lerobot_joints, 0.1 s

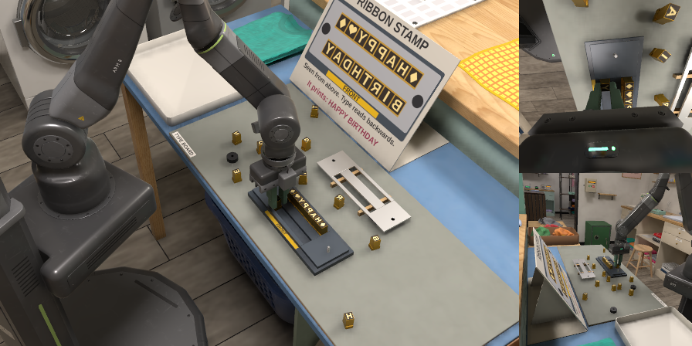R joints 50 43 101 0 36 64, 287 -373 54, 0 0 -100, 92 -40 0, 15. Torso joints 445. Base. Camera -470 -849 1072, 57 39 -72, 56 -83 -1
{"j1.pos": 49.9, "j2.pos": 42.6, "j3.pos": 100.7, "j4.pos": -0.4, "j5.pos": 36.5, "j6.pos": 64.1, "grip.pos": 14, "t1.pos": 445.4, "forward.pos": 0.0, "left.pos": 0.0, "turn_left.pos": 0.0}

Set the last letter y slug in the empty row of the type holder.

{"j1.pos": 49.9, "j2.pos": 42.7, "j3.pos": 100.6, "j4.pos": -0.2, "j5.pos": 36.5, "j6.pos": 64.0, "grip.pos": 24, "t1.pos": 445.4, "forward.pos": 0.1, "left.pos": 0.3, "turn_left.pos": 0.0}
